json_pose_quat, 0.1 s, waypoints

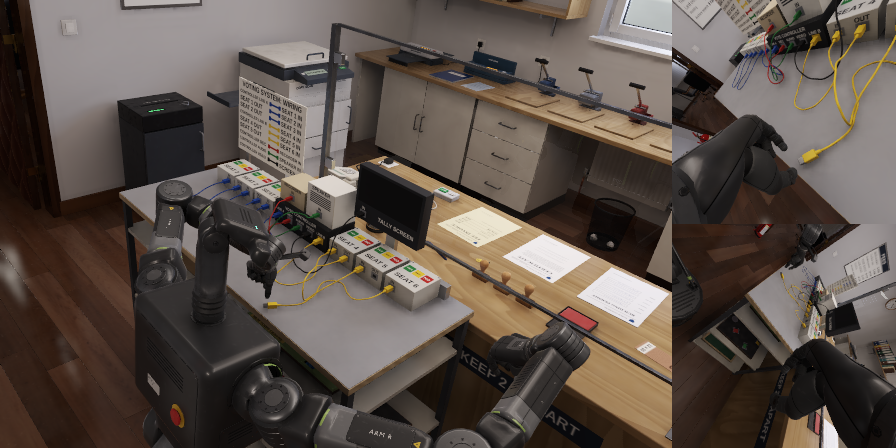R 506 -402 1072, 34 0 -94, 0 100 0, 20, tips 15 22 124, 15 72 125, 6 43 74, -10 40 66, -21 39 59. L 388 301 933, 0 0 -100, -48 -88 0, 17, tips 15 -24 124, 15 -69 125, 6 -43 75, -10 -40 66, -22 -39 60. Base. Camera -443 -798 1941, 61 62 -49, 74 -66 9
{"right": {"position": [0.506, -0.402, 1.072], "rotation": [0.172, 0.001, 0.985, 0.001], "gripper": 0.020, "thumb": [0.015, 0.022, 0.124], "index": [0.015, 0.072, 0.125], "middle": [0.006, 0.043, 0.074], "ring": [-0.010, 0.040, 0.066], "little": [-0.021, 0.039, 0.059]}, "left": {"position": [0.388, 0.301, 0.933], "rotation": [0.000, -0.970, 0.245, 0.000], "gripper": 0.017, "thumb": [0.015, -0.024, 0.124], "index": [0.015, -0.069, 0.125], "middle": [0.006, -0.043, 0.075], "ring": [-0.010, -0.040, 0.066], "little": [-0.022, -0.039, 0.060]}, "base": [0.000, 0.000, 0.000]}

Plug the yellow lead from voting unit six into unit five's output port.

{"right": {"position": [0.506, -0.402, 1.073], "rotation": [0.176, 0.001, 0.984, -0.001], "gripper": 0.019, "thumb": [0.015, 0.023, 0.124], "index": [0.014, 0.071, 0.125], "little": [-0.022, 0.039, 0.059]}, "left": {"position": [0.395, 0.300, 0.920], "rotation": [-0.002, -0.968, 0.249, 0.002], "gripper": 0.016, "middle": [0.006, -0.044, 0.074], "little": [-0.021, -0.039, 0.059]}}
